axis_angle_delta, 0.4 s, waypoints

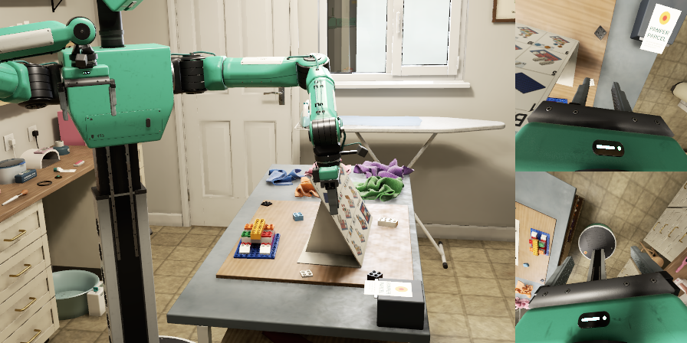R 404 -131 1347, 0 0 -100, 0 -100 0, 110. L 655 451 1072, 6 10 -99, 84 -54 0, 42. Base. Camera 1979 -308 1604, -89 36 -27, 39 92 -3

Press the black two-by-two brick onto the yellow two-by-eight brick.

right position: 0.0 0.0 0.0
left position: 3.5 8.3 -7.0; rotation: 0.06 -0.07 -1.00 25.6
base: 0.0 0.0 -0.1
